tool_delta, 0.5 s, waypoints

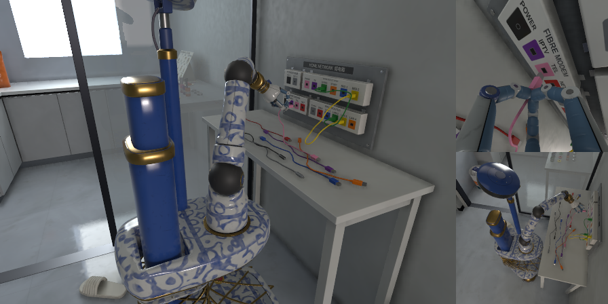R 280 325 1329, 76 61 23, 56 -43 -71, 1, tips 0 -9 133, 4 3 131, -8 7 134. Base. Camera 443, 0 39 92, 100 1 0

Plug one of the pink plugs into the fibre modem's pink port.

R509503514493498499499t500509493i491494492m511491490 B500500500
